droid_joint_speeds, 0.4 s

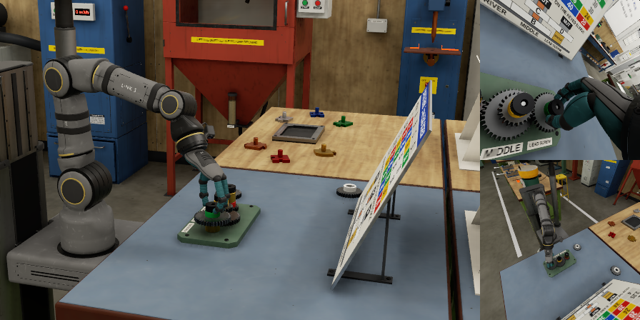R joints 4 -13 -12 115 -20 45 29, 423 -135 69, -2 1 -100, 82 -58 -2, 31, tips 13 18 104, 20 61 105, 6 62 105. Torso joints 358. Base. Camera 818 -1370 558, -25 92 -29, 96 27 1

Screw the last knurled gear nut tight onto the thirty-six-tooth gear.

[-0.81, 0.45, -1.41, -0.47, 1.77, 0.83, -3.28, 0.61, 0.000, 0.000, 0.000, 0.000, 0.000, 0.000, 0.000, 0.000, 0.000, 0.000, 0.000, 0.000, 0.000]
